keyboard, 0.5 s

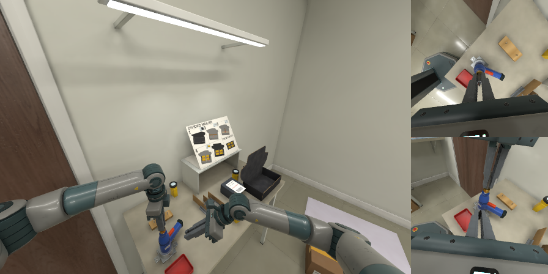R -70 599 380, -73 68 5, 7 0 100, 7. L -185 581 405, 0 100 0, -7 0 100, 11. Base. Camera 1566, 0 39 92, 100 0 0

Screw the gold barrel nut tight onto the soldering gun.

R> x7 L> f4 s1 z22
